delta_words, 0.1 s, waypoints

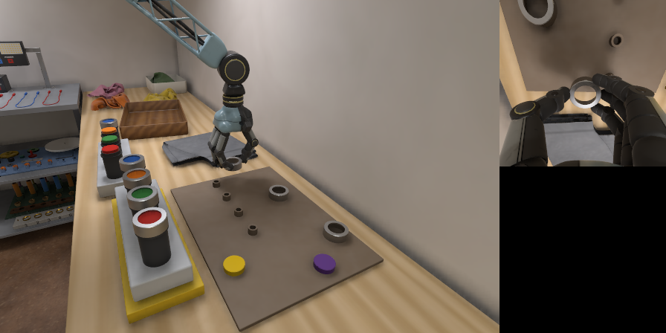R -43 392 801, 1 100 1, -91 1 -42, 52, tips 0 -34 175, 30 25 176, 0 41 178, -30 28 177. Camera 1279, 1 46 89, 100 -2 0

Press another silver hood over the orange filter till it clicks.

R left 90 up 40 away 30 tipaway 0 close 15t500532488i500491497m500470494r500486496
